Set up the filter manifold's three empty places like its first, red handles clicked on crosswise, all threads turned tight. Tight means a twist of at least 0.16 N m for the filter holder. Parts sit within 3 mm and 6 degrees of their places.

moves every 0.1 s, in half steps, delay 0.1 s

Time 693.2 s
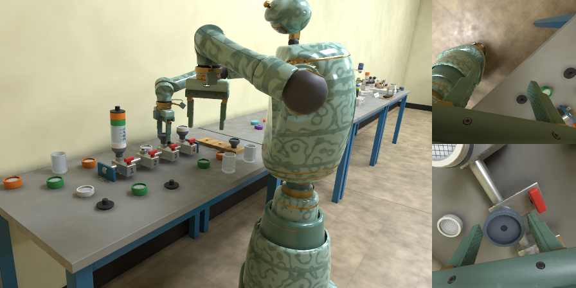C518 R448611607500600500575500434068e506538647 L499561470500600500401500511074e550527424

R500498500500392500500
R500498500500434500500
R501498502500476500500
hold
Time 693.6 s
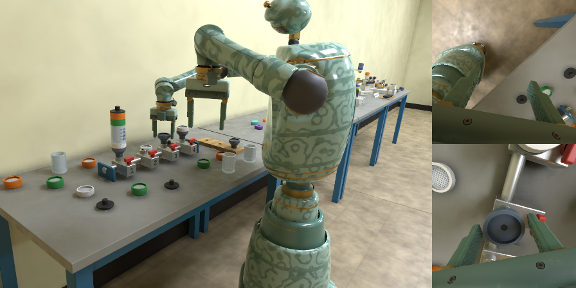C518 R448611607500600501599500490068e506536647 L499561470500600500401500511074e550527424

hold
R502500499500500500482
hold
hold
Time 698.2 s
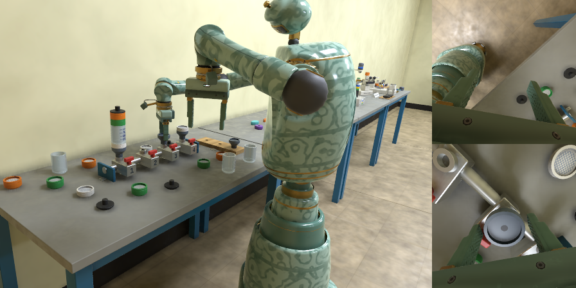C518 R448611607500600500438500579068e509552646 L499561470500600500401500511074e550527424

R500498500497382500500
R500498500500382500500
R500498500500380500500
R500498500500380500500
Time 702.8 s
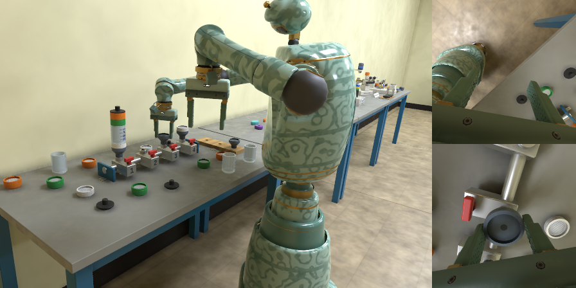C518 R448611607499600500406499533055e508549648 L499561470500600500401500511074e550527424

R502500499499608498500
R502500499499610498500
R502500499499608498500
R502500499499578498500
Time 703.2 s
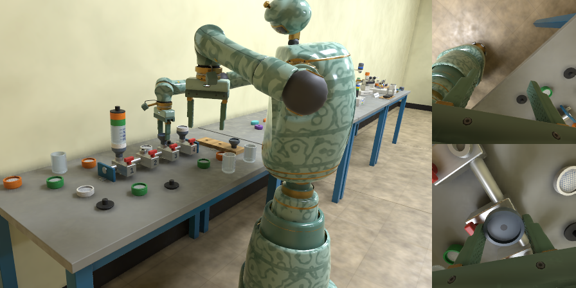C518 R448611607500600501464499593055e509553647 L499561470500600500401500511074e550527424

R502500499499536498500
hold
hold
R500500500499500498513
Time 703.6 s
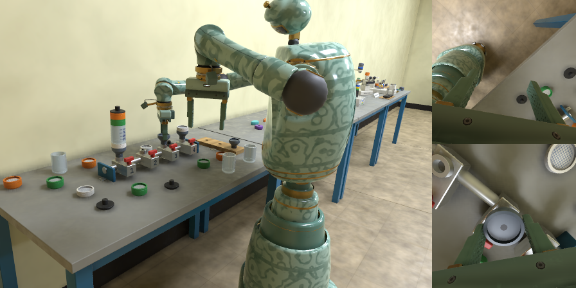C518 R448611607500600501471499596055e509553646 L499561470500600500401500511074e550527424

hold
hold
hold
R503498500498484501500
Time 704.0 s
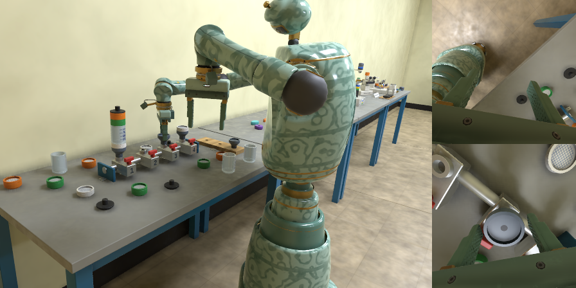C518 R448611607501600500472500596068e509553646 L499561470500600500401500511074e550527424

R503498500498442501500
R500498500500404500500
R500498500500386500500
R500498500498382501500
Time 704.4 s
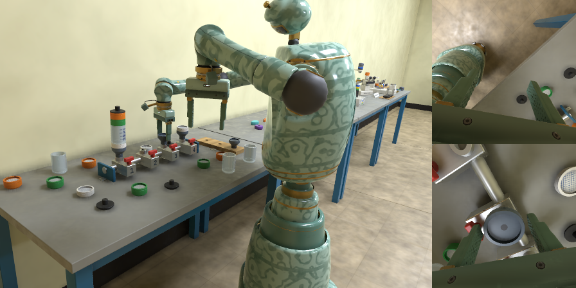C518 R448611607501600500417500556068e508550647 L499561470500600500401500511074e550527424

R500498500498380501500
R500498500500382500500
R500498500500382500500
R500498500498382501500
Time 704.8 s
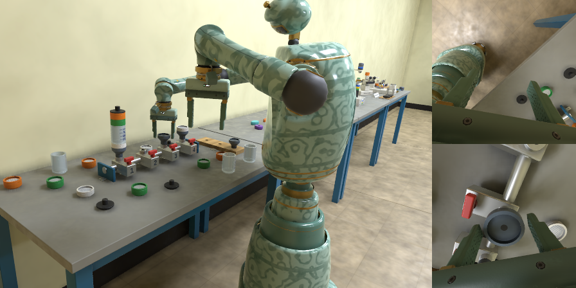C518 R448611607500600501401501484068e507546647 L499561470500600500401500511074e550527424

R500498500498382501500
R502498499500382500500
R502498499500382500500
R500498500498382501500
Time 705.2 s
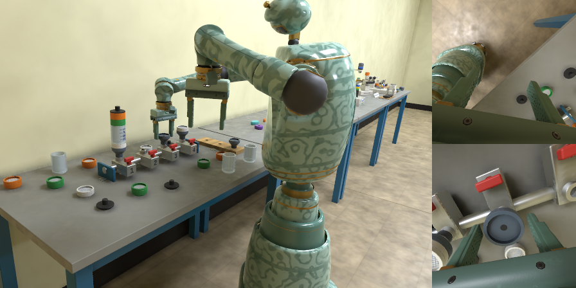C518 R448611607500600500456500410068e507543647 L499561470500600500401500511074e550527424

R500498500498382501500
R500498500500380500500
R502498499500380500500
R500498500498382501500
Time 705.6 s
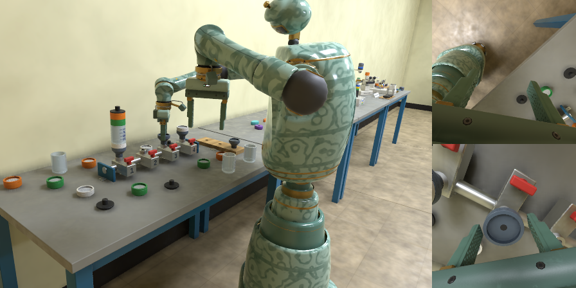C518 R448611607500600500540500408068e506539647 L499561470500600500401500511074e550527424

R501500502498382501500
R501498502500382500500
R502498499500382500500
R502500499500382500500
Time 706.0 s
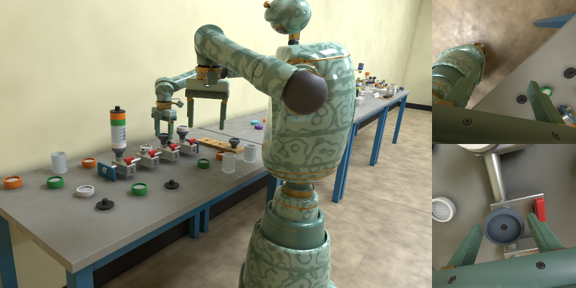C518 R448611607500600500591500459068e506537647 L499561470500600500401500511074e550527424

R500500500500382500500
R500498500498396501500
R500498500500438500500
R501498502500478500500
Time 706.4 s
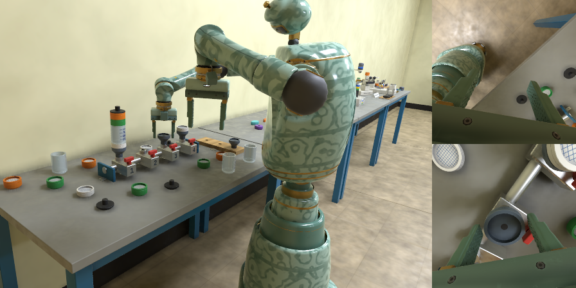C518 R448611607500600500596500528068e505535646 L499561470500600500401500511074e550527424

hold
hold
R502500499500500500482
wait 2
R500498500
hold
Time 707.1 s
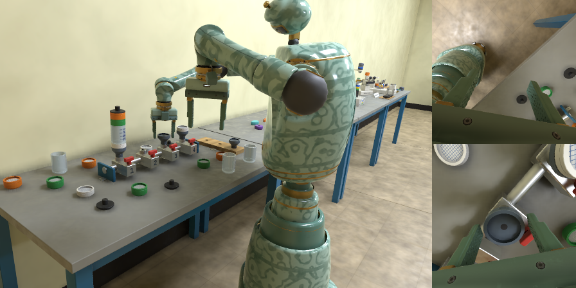C518 R448611607500600500596500529068e505535646 L499561470500600500401500511074e550527424

hold
hold
hold
R500498500500514500500
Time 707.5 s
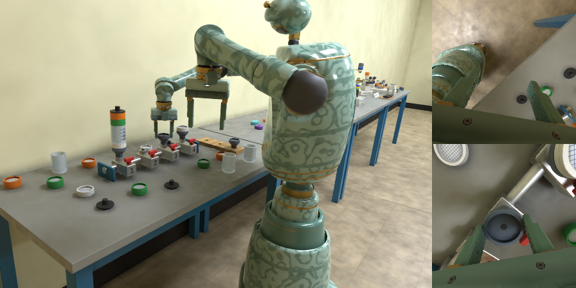C518 R448611607500600500596500528055e505535646 L499561470500600500401500511074e550527424

R500500500500554500500e502512503
R500500500500590500500
R500500500500606500500
R500500500500608500500
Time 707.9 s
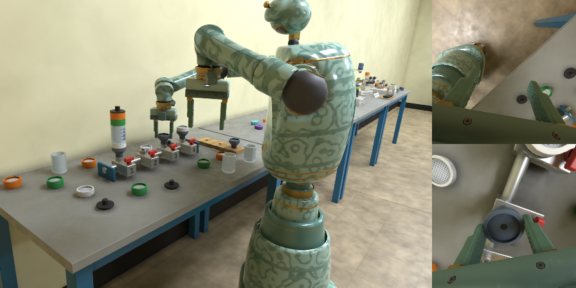C518 R448611607500600500597500475055e506537647 L499561470500600500401500511074e550527424

R501500502500610500500
R501500502500610500500
R501500502500608500500
R503500500500608500500
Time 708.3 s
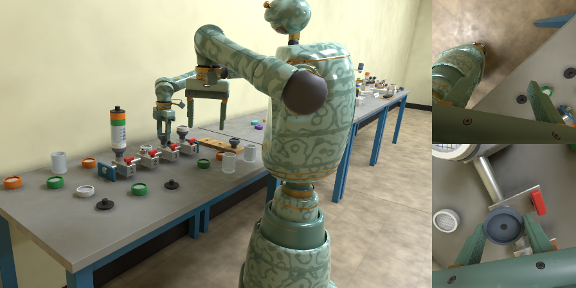C518 R448611607499600500542500409055e506539648 L499561470500600500401500511074e550527424

R503500500500610500500
R502500499502610499500
R502500499500610497500
R502500499500608500500
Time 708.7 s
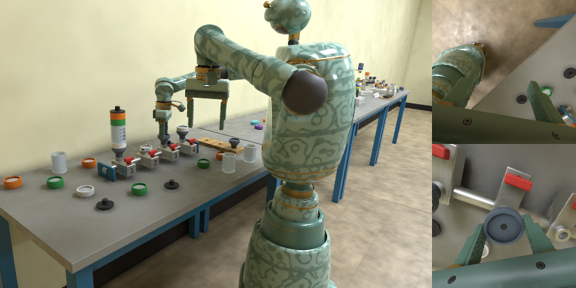C518 R448611607500600500465500406055e506542648 L499561470500600500401500511074e550527424

R502500499500608500500
R502500499502608499500
R502500499502610499500e505522497
R503500498499610498500
